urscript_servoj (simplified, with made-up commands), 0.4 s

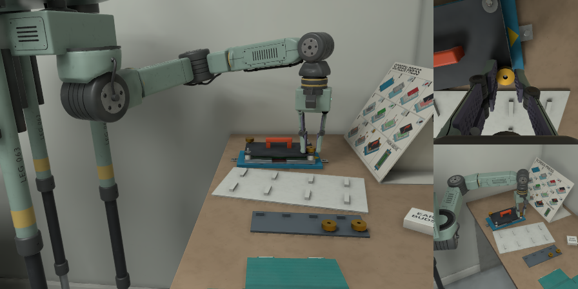R joints -81 95 82 98 84 97 71, 666 275 63, 0 0 -100, 100 3 0, 23. Torso joints 606. Base. Camera 762 -627 339, -36 89 -29, 93 36 -4
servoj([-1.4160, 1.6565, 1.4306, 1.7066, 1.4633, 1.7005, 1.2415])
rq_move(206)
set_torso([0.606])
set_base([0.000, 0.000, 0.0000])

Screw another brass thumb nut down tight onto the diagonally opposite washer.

servoj([-1.4156, 1.6529, 1.4272, 1.7063, 1.4635, 1.7057, 1.3709])
rq_move(229)
set_base([0.000, 0.000, 0.0004])
